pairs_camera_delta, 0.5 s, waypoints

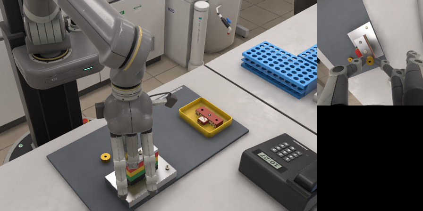R -64 107 859, -2 76 65, 20 64 -75, 18, tips 0 -23 175, 30 107 171, 0 19 178, -30 103 172. Base. Camera 769, 2 -76 -65

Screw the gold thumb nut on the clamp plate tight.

position x=+1 y=-1 z=+0 rotation rx=-0.3 ry=+14.0 rz=+11.9 grip=+7 thumb thumb_x=+0 thumb_y=-4 thumb_z=+0 index index_x=+0 index_y=+1 index_z=-1 middle middle_x=+0 middle_y=+4 middle_z=+0 ring ring_x=+0 ring_y=+2 ring_z=-1 | base forward=+0 left=+0 turn_left=+0.0
